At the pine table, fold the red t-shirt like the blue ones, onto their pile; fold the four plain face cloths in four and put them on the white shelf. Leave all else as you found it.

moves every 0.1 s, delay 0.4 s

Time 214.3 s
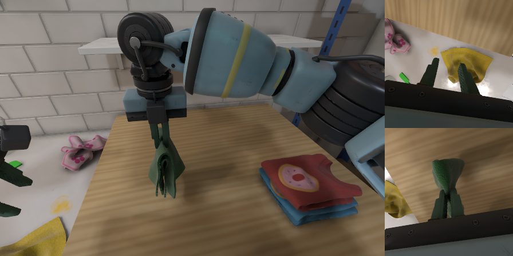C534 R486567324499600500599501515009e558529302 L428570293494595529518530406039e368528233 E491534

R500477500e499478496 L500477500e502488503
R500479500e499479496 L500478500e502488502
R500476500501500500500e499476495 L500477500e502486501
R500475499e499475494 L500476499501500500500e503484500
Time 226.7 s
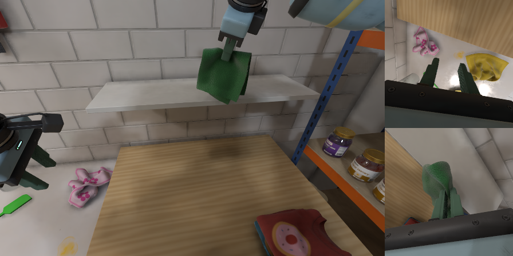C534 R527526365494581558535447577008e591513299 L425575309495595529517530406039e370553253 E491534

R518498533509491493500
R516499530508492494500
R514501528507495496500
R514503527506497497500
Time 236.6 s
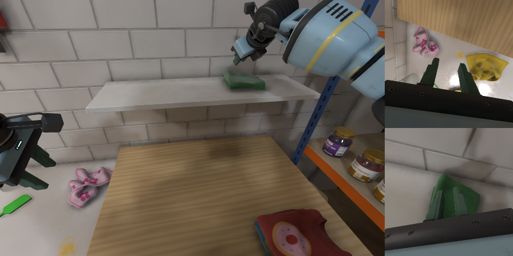C534 R545540408489563577588470537019e592532306 L425575309494595529517530406039e370553253 E491534

R497503507501508509500
R497504508501507509500
R497504507500506508500
R498502504500504505500
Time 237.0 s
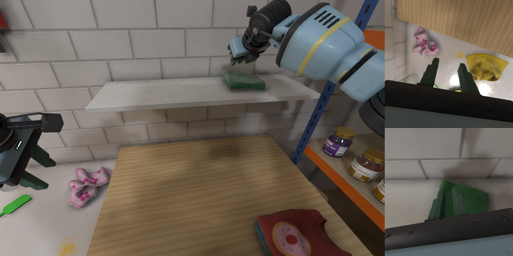C534 R544542412489560579596485524016e589533307 L425575309494595529517530406039e370553253 E491534

hold
hold
R501500500
hold
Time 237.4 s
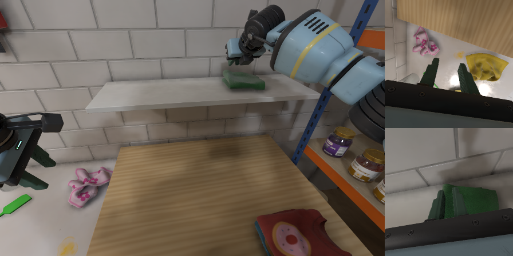C534 R543543416490559580599499514016e586535309 L425575309494595529517530406039e370553253 E491534

hold
R500503505500500500497
R500505510500500500495
R500508513
R500510512
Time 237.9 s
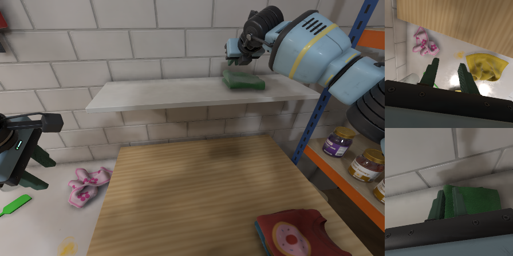C534 R542543416490558581599500512016e585535309 L425575309494595529517530406039e370553253 E491534

R500513509
R499514506
R499515503
R499515502500500500497
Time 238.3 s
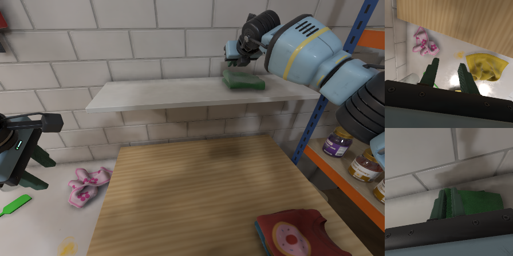C534 R543546420490558581599500512011e582536310 L425575309494595529517530406039e370553253 E491534

R499515501
R499513501
R499507500
R500503500
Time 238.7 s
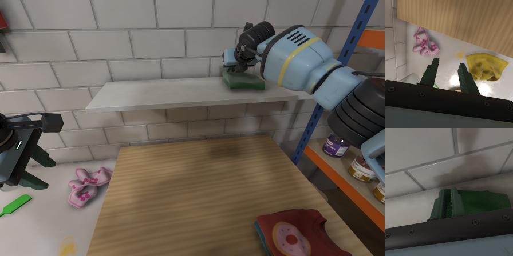C534 R542552422490558581599500512011e579539310 L425575309494595529517530406039e370553253 E491534

hold
hold
hold
hold
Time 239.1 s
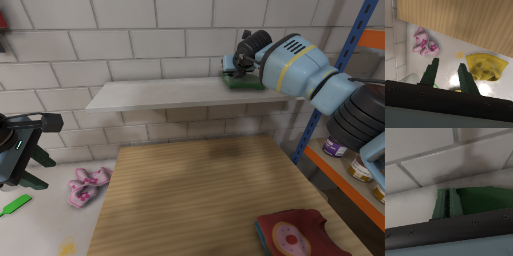C534 R542556423490558581599500512007e580541311 L425575309494595529517530406039e370553253 E491534

R500502500
R500503500
R500504500
hold
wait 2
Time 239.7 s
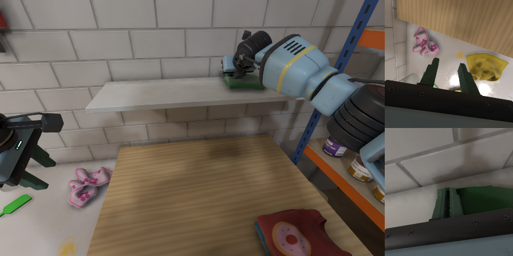C534 R542557423490558581599500512007e580541311 L425575309494595529517530406039e370553253 E491534

R500494499
R500486497
R500480495
R501478492500500500504
R502478487e512487495
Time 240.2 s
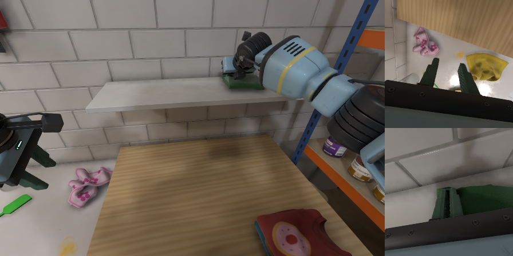C534 R542557423490558581599500512007e581542311 L425575309494595529517530406039e370553253 E491534

R502480484500500500504
R503482481
R502485479
R502488479
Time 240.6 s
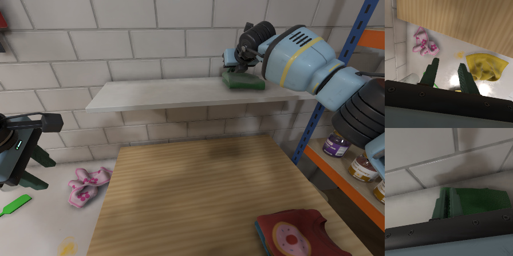C534 R542550420490558581599500512009e582538310 L425575309494595529517530406039e370553253 E491534

R501491481
R501495489
R501499496500500500503
R500501500
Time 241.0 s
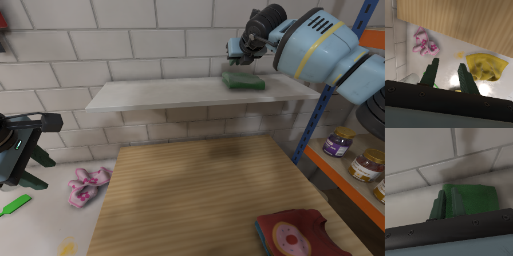C534 R543542412490558581599500512013e589534307 L425575309495595529517530406039e370553253 E491534

hold
hold
hold
R499501488496501501500
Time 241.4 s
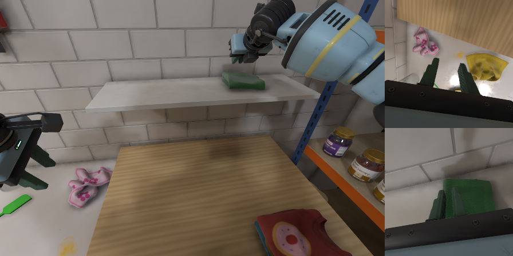C534 R544539407490558581599500512016e594533306 L425575309495595529517530406039e370553253 E491534

R498502475492503502505
R497502469491504502500
R497503468491504502503
R496504466489504503500
R496505465488505503504
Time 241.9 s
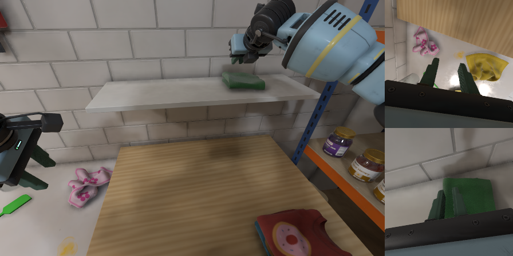C534 R543540405490560580599501512016e595533305 L425575309494595529517530406039e370553253 E491534

R495505463488505503500
R494505461487505504504e504492496
R493507460486507504500
R492509460486509503503
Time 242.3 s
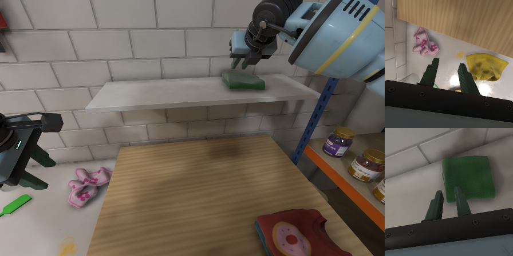C534 R542541391492570571600506505024e598531303 L425575309495595529517530406039e370553253 E491534

R491513460486510503500
R490516461486511503503
R490520463487511503500
R490522465487511503503
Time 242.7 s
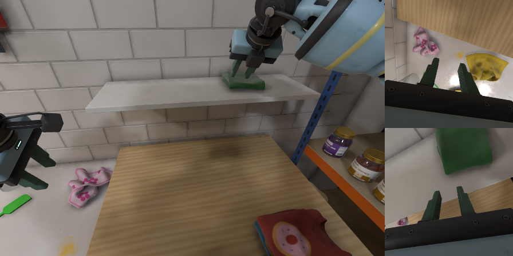C534 R539543374493582557599512495032e600529302 L425575309495595529517530406039e370553253 E491534

R490524468488510503500
R490524471489509502500
R490524474489509502500
R490524476490508502504e499502501
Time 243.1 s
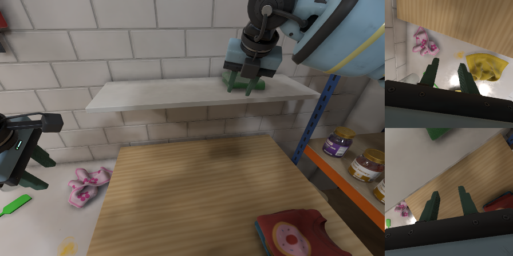C534 R535550357497591541596513477038e599529302 L425575309494595529517530406039e370553253 E491534

R490523477491507502500e501501500
R492520480492507502500
R495512488
R498504496498501501500
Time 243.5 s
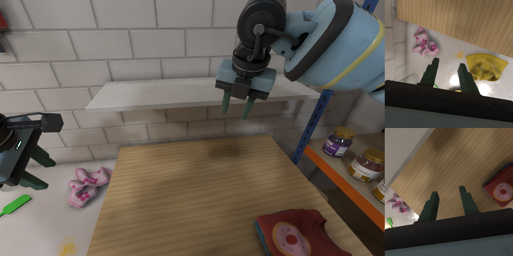C534 R530560344499597525591512460041e599533304 L425575309494595529517530406039e370553253 E491534

hold
hold
hold
B500501502
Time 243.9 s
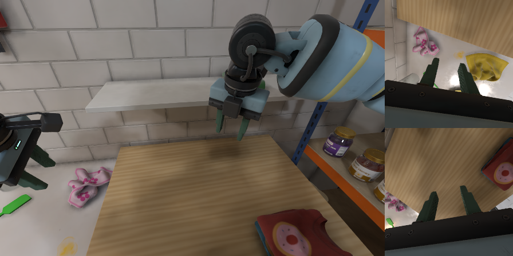C534 R527568336498599515587509451045e598534304 L425575309494595529517530406039e370553253 E491534

B499501507
B498502511
B498503513
B498504514
